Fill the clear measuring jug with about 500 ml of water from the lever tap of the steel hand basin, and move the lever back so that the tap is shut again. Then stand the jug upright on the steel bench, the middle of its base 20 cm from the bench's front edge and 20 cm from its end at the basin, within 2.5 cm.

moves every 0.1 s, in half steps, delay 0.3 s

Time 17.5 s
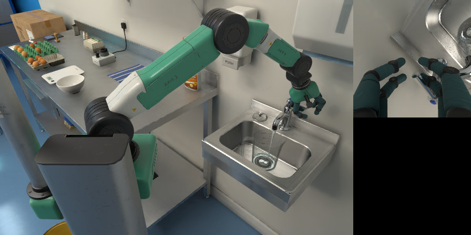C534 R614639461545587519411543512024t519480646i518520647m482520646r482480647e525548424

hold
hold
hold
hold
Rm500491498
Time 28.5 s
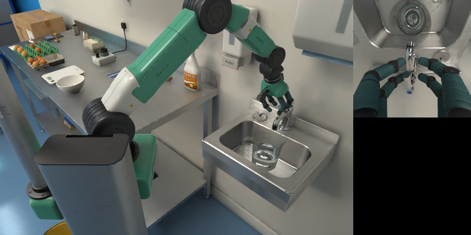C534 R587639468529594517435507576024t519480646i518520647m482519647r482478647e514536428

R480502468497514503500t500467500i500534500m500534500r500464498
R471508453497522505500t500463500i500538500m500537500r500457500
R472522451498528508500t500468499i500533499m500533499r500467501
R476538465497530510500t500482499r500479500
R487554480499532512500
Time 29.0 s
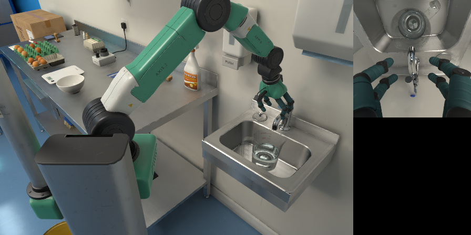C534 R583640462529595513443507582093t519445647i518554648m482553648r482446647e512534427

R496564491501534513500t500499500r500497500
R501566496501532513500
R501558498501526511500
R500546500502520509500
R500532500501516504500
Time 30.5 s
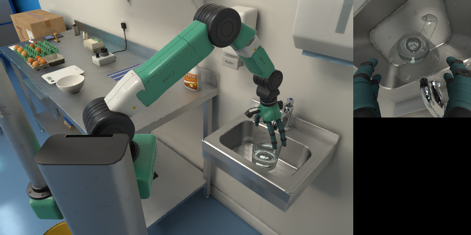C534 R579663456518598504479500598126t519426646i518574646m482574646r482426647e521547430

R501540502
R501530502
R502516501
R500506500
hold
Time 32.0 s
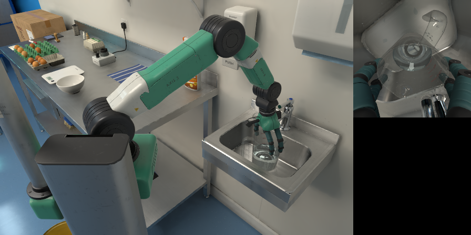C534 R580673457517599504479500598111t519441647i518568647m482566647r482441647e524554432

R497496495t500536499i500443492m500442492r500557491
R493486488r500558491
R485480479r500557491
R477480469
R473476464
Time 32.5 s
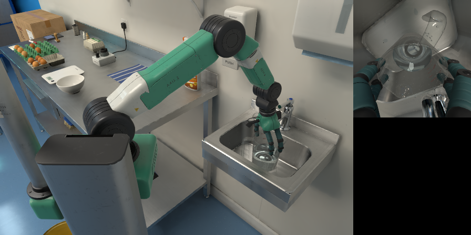C534 R579672456516599504479500598104t519441648i518560647m482560647r482441647e524553431

R476464467
R483440477
R489418487
R497400495
R500396500
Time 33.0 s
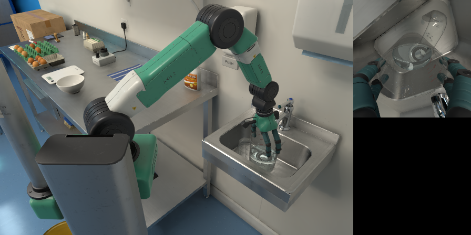C534 R573663448517598504479500598104t519441648i518561647m482560647r482442647e520543426

R499400502
R498414501
R500432500
R500450500
R500466500
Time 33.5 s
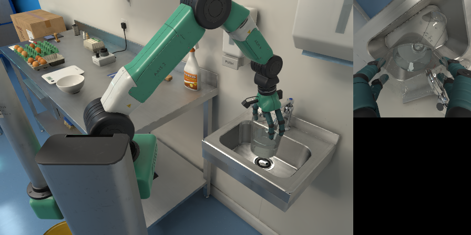C534 R573639448517599504479500598104t519441648i518561647m482560647r482442647e510529422

hold
R500492500
hold
hold
R498480499
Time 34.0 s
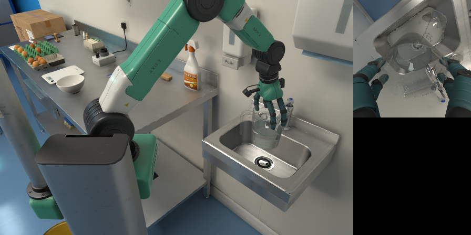C534 R573634448517599504479500598104t519441648i518561647m482560647r482442647e508526421

R496462501
R486442507501502498500
R467438514
R441448528
R415466539
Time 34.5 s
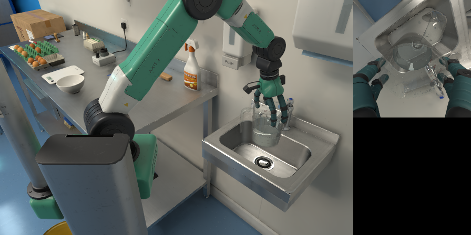C534 R572628448517598504479500598104t519441648i518561647m482560647r482442647e505524420

R401482546
R396490549
R394496548
R393496550
R393496550
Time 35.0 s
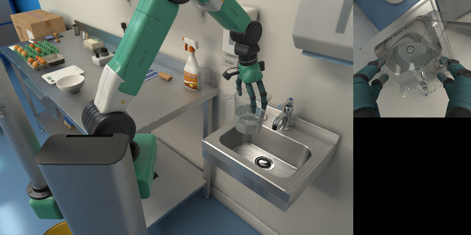C534 R552621458518598503480500598104t519441648i518561647m482560647r482442647e490514422

R396494549
R396496549
R396496549
R393496550
R396496549
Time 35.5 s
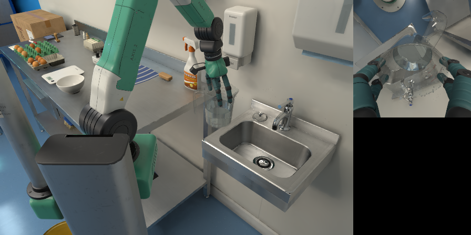C534 R522621472518598503480500598104t519441648i518561647m482560647r482442647e476510426

R396496549
R398496549
R396498549t499534499i501443492m501443492r501557491
R396498547
R396498549
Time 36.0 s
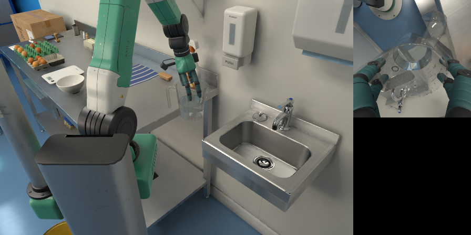C534 R498621484518598503480500598104t519441648i518561647m482560647r482442647e463508431

R395498550
R395500550
R396500549
R396500547
R396498549
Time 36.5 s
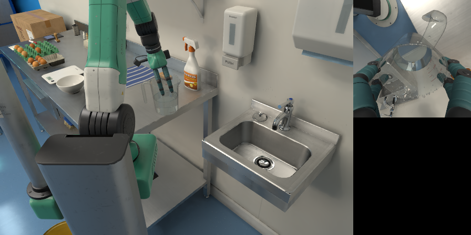C534 R471621497518598503480500598104t519441648i518561647m482560647r482442647e452510438

R396500549
R395500550
R396500549
R396500549
R398504547
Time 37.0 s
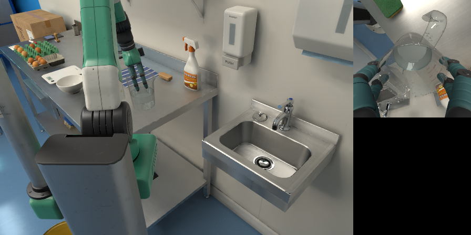C534 R445622509518598503480500598104t519441648i518561647m482560647r482442647e440515447

R405510545
R429524535
R453540522
R479546509
R493542502
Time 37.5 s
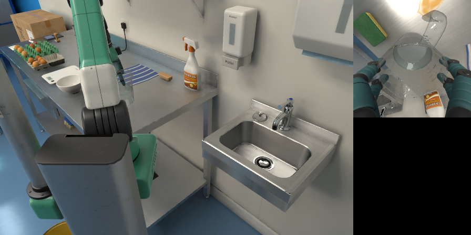C534 R420625521518598503480500598104t519441648i518561647m482560647r482442647e427525456

R501530498
R502520499
R502508499
hold
hold
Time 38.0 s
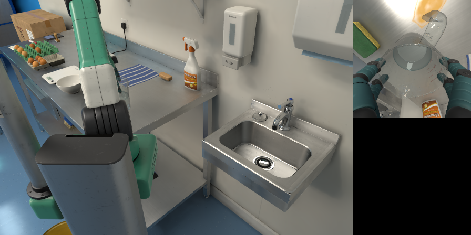C534 R418635522517598504480500598104t519441648i518561647m482560647r482442647e425530461

hold
hold
R499510498t499517501i501470501m501470501r501530500
Rt500500501i500500501m500500501r500500501
Rt500498500i500502500m500502500r500498500
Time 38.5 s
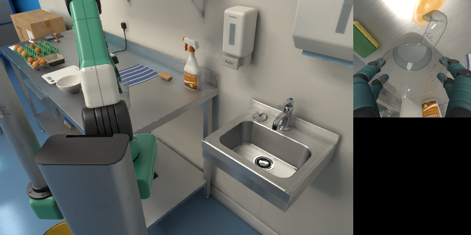C534 R418635523517598504480500598104t519441648i518561647m482561647r482442647e425530461

Rt500496500i500503500m500503500r500496500
R501508496t500489500i500509500m500509500r500489500
Rt500486499i500511500m500511500r500487500
Rt500491499i500509499m500509499
Ri500505499
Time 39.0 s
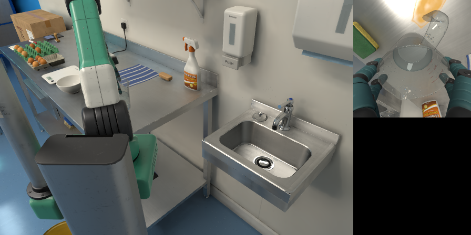C534 R417636522517598504480500598124t519431648i518571647m482571647r482432647e425530461

Rt500501500m500499501
Ri500500501m500498501
R501492498i500497501
R499480498i500495501m500498500
R497462495i500494501m500498500r500500499
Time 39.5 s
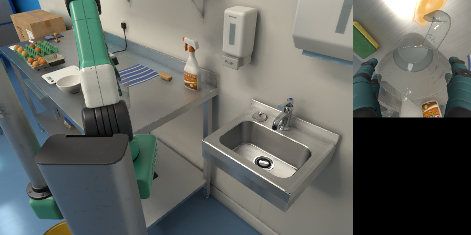C534 R418636522517598504480500598126t519426647i518579645m482576646r482426647e425530461

R495442495498498499500
R493428494i500499500
R490418497i500501500m500501500
R488418499
R490428499
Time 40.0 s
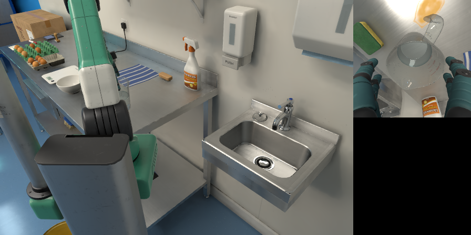C534 R416623521518598503479501598126t519426647i518573647m482573647r482426646e425526457

R492446498
R494462498
R496476499
R498490499
hold
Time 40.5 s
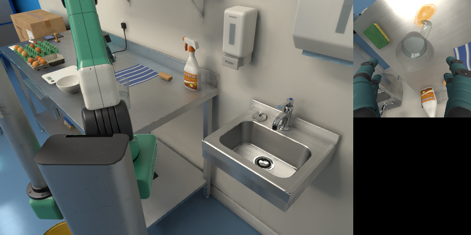C534 R414608521518598503479501598126t519427647i518574647m482574647r482426646e426521451

hold
hold
hold
hold
hold
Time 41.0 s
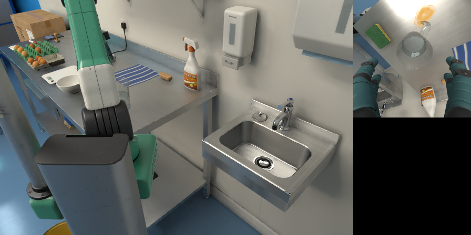C534 R414608521518598503479501598126t519427647i518574647m482574647r482426646e426521451

hold
hold
hold
hold
hold
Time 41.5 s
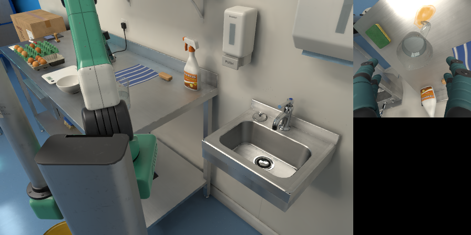C534 R414608521518598503479501598126t519427647i518574647m482574647r482426646e426521451

hold
hold
hold
hold
hold
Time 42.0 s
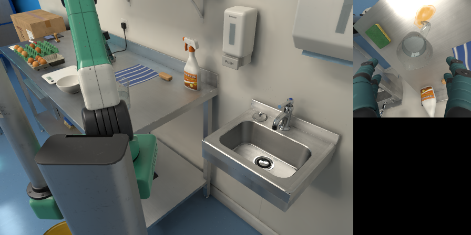C534 R414608521518598503479501598126t519427647i518574647m482574647r482426646e426521451

done
